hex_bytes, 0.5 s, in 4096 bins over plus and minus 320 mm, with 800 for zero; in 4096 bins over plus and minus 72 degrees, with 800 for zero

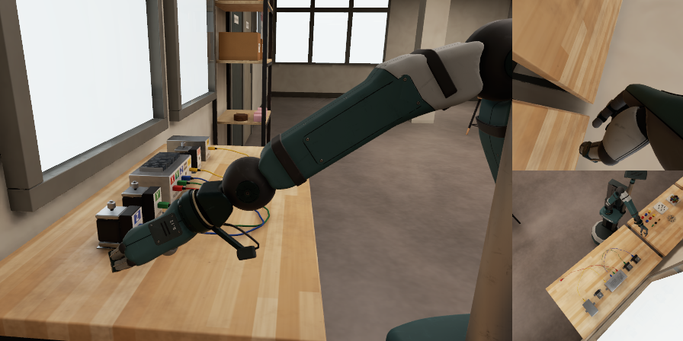R -193 324 564, -53 63 57, -73 1 -68, 16, tips 15 25 125, 15 68 125, 6 44 75. Base. Camera 439, 0 29 96, 100 -1 0

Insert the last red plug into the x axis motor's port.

7FE7F5804800800800D52800800800800800800800800800800800718
